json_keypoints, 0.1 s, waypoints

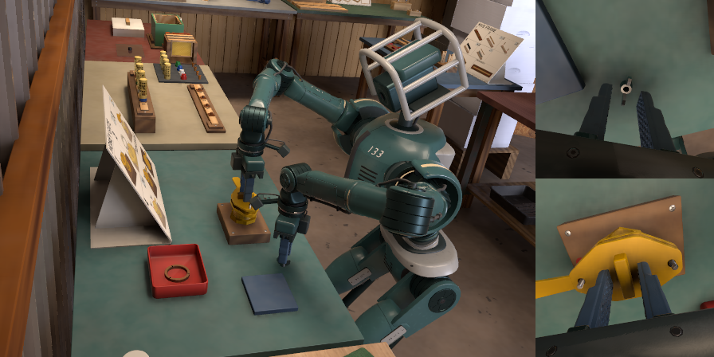R 439 28 103, 0 0 -100, -9 100 0, 28. L 362 199 35, -1 1 -100, -45 -89 0, 28. Base. Camera 688 1219 787, -22 -86 -46, -98 18 12
{"right": {"points": [438.9, 28.0, 222.9, 441.0, 3.7, 103.0, 436.5, 51.4, 102.8]}, "left": {"points": [362.3, 198.3, 154.6, 350.8, 177.8, 34.5, 372.5, 220.5, 34.7]}, "base": [0.0, 0.0, 0.000]}

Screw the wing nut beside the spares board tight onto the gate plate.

{"right": {"points": [438.5, 27.5, 228.9, 440.9, 3.7, 108.9, 436.6, 51.4, 108.9]}, "left": {"points": [362.9, 199.1, 134.6, 357.1, 190.2, 14.6, 366.1, 208.1, 14.5]}, "base": [-0.3, 0.0, 0.000]}
